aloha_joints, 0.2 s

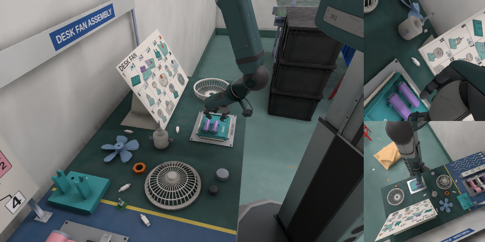R joints 52 85 120 -65 -27, 273 -274 74, -15 -25 -96, 86 -51 0, 17, tips 15 25 125, 15 69 126, 6 44 74. Torso joints 939. Base. Camera 543 352 608, -17 -76 -63, -97 25 -4
[0.905, 1.483, 2.098, -1.140, -0.474, 0.17, 0.015, 0.025, 0.125, 0.015, 0.069, 0.126, 0.006, 0.044, 0.074, 0.939, 0.000, 0.000, 0.000]

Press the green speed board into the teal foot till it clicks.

[0.906, 1.484, 2.096, -1.140, -0.474, 0.19, 0.015, 0.023, 0.124, 0.015, 0.070, 0.126, 0.006, 0.044, 0.074, 0.939, 0.000, 0.000, 0.000]
